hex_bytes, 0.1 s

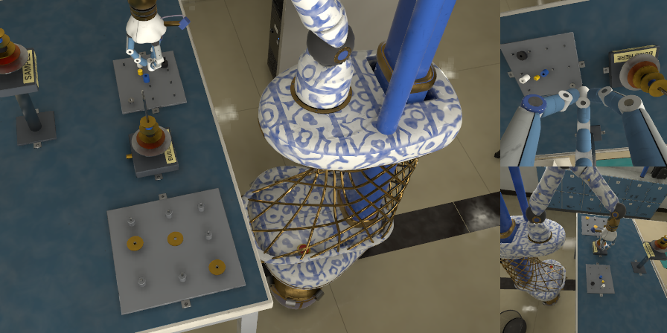R -215 1029 1043, -1 100 0, -40 -1 -92, 13, tips 0 -15 146, 12 7 146, -12 7 146. Base. Camera 2028, 3 82 58, 100 -3 0

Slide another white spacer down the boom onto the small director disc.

8508CB71B7FE7EA7B7FFF800800800800800800800800800800800800
